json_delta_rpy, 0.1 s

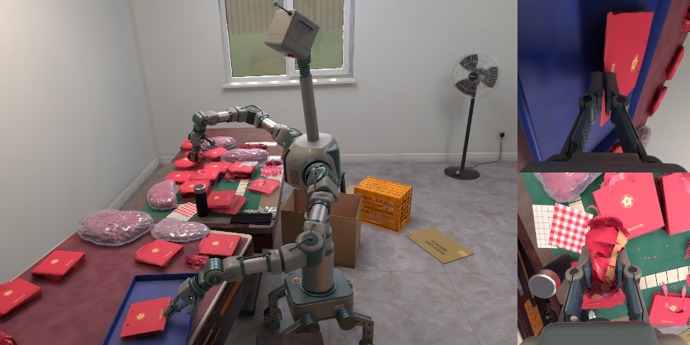R 553 -414 265, 27 -16 -95, -50 -86 0, 22. L 669 544 98, 76 -6 -65, 65 -5 76, 2. Base. Camera 477 1598 1028, -12 -91 -41, -99 16 -7

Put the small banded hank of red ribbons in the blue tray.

{"right": {"grip": 0.21}, "left": {"grip": 0.00}}
